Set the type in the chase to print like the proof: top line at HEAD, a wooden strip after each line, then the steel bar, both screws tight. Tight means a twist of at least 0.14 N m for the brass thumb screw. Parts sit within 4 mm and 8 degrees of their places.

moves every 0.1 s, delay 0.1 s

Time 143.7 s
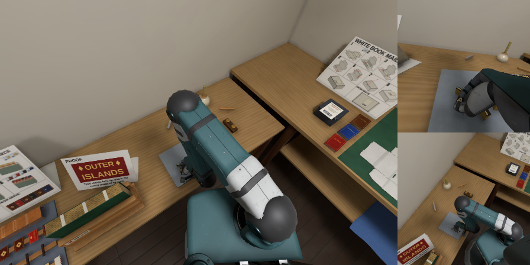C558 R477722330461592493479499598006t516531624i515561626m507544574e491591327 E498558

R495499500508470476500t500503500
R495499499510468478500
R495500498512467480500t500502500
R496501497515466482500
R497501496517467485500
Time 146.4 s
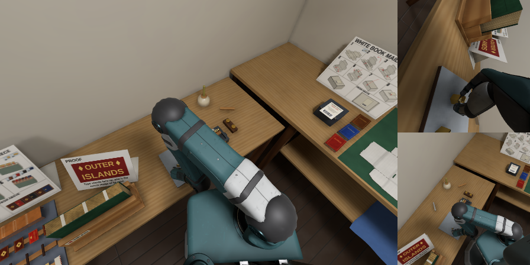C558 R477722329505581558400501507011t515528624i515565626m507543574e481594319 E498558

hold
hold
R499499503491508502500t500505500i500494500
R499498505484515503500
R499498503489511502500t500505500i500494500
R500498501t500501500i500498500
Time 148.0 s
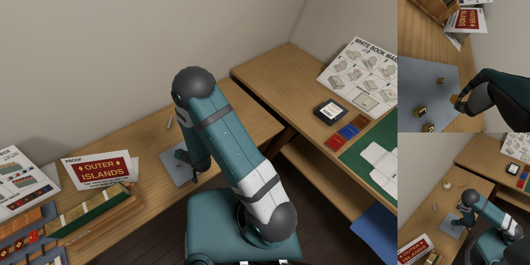C558 R485709345517591539409500541005t515532624i516560625m507544568e499571322 E498558

R538499542499516501500
R541499540499517501500
R544499538499517501500
R547499536499516501500
R550499533499516501500
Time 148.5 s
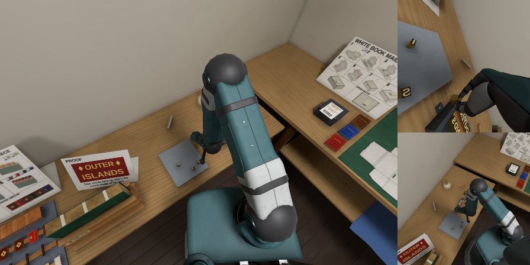C558 R508708368527592528428500569005t515532624i516560625m507544565e521570333 E498558

R549500529499515501500
R537506520499511500500
R523511511499506500500
R511508505500503500500
R504503501
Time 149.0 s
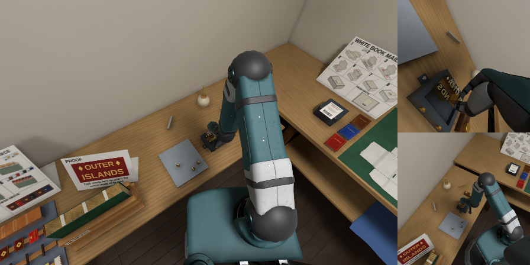C558 R526711379530593520443501582005t515532624i516560625m507544565e531573337 E498558

hold
hold
R501501501499500499500
R501502501498499499500
R501505501
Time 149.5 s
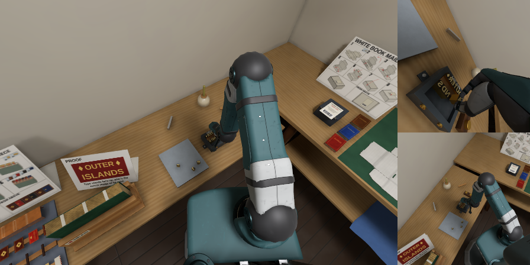C558 R527712380530593520443501582005t515532624i516560625m507544565e532574337 E498558

R500508500
R500511500
R500513500
R499510500
R497504500
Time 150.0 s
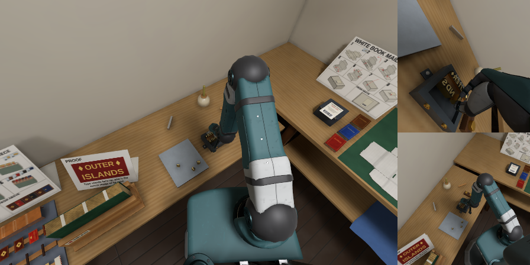C558 R527717380531593519443502582005t515532624i516560625m507544565e531578340 E498558

R496501500499500501500
R497501499
R498500499
hold
hold
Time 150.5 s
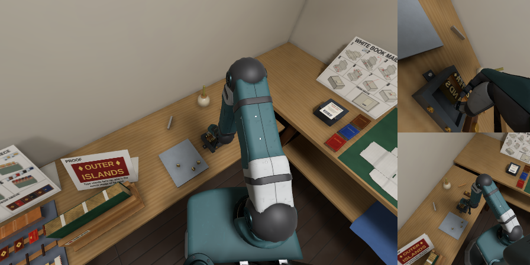C558 R526718380530594518443503582005t515532624i516560625m507544565e530579340 E498558

hold
Rt500504499i500497499
Rt501500500i500499500
R501500499t500498500i500502500
R501499499t500496500i500504500
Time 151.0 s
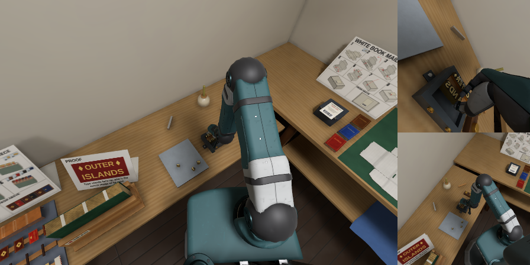C558 R525718380530594518443503582006t515532624i515561626m507544565e530579340 E498558

R500493500t500496500
R498486499t500498500i500504500m500500502
R492484493500499501500t500499500
R483487484499498502500m500498504
R471493472498495503500m500498504
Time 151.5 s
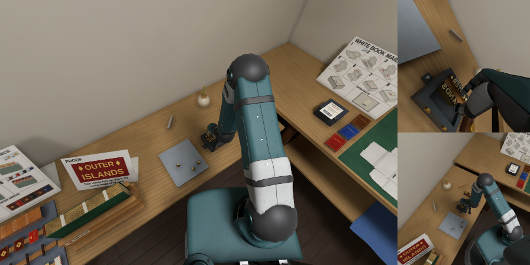C558 R524713378529594518442502582012t515528624i516565625m507544567e530574337 E498558

R461498461498493504500m499499504
R460500454498493505500
R463500452497493505500m500500502
R466501451497493505500m500501502
R470501450497493505500
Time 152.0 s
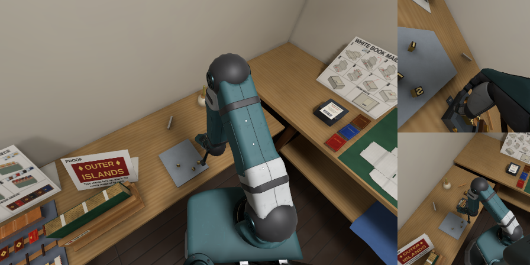C558 R506711357521596517433501575012t515528624i516566626m506542571e516571332 E498558

R475504450496493504500
R480508454496494504500m500501501
R488515469497496503500m500501501
R494520484
R497514494
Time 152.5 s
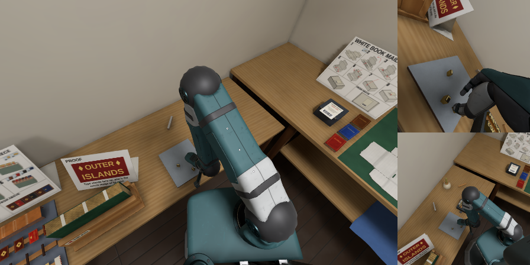C558 R494715334513598514426500567012t515528624i516566626m506543573e500577327 E498558

hold
R499500499
hold
R500501500t500505500i500495500
R498506500
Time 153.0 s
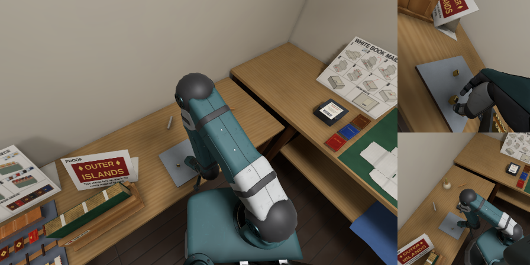C558 R493719332512598513425500566012t515528624i516566626m506544574e498581328 E498558

R497510500499501501500i500495500
R498507500t500504500i500494500
R500502500500499500500t500504500i500499500
R500501499505492496500t500501499i500498499
R499502498509484493500m500500499
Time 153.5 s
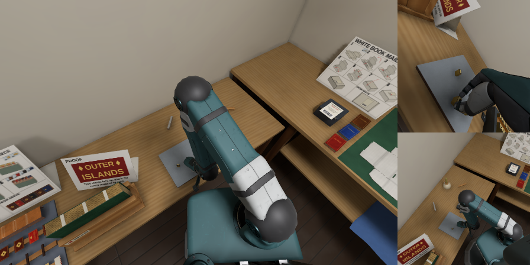C558 R493722332512599513425500567005t515532625i515561626m506544574e497584329 E498558

R499502497512481492500
R500502497512482493500t500501500m500500498
R500502498508489496500
hold
hold
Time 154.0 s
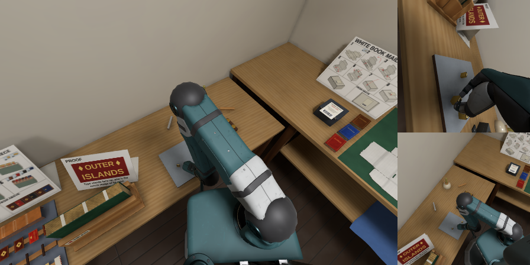C558 R493722332517592535410500543006t515531624i515560625m506544572e493589328 E498558

R500496500500500500500t500504499i500498499
R500490500t501507498i501495498m500500498
R500480501499501500500i501494498m500500497
R501472503497504501500m500500497
R504473512488516503500m500500497
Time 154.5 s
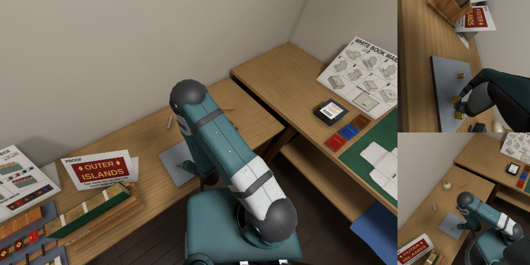C558 R493718332517592535410500543005t515532624i516560625m506544570e494584326 E498558

R507479522479530506500m500500497
R509488528474539507500m500500497
R511496530474542507500m500500497
R514499530475544506500
R516499530476546505500
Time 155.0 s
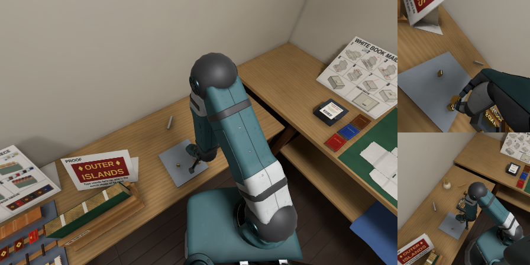C558 R496709343510598483452520586005t515532624i516560625m507544565e512564324 E498558

R518500528477546503500
R519501527478546501500
R520501526480546500500
R522500525481546498500
R522501523481546496500
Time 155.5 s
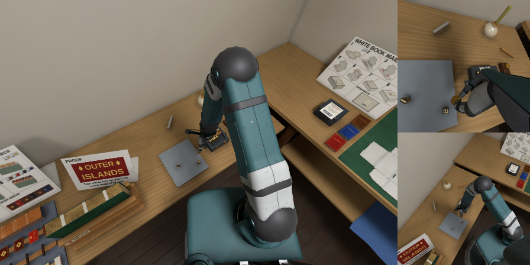C558 R503709355479585451523553582005t515532624i516560625m507544565e520565329 E498558

R521501522482546493500
R521501521482545491500
R520500520483543489500
R520500519483542487500
R520500519483541484500
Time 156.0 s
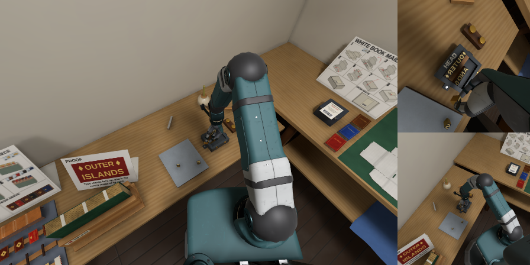C558 R514708367448574458577562514005t515532624i516560625m507544565e529575337 E498558

R520500519483540482500
R520499518483538480500
R521499518483536478500
R521500517483533477500
R516506512487524481500
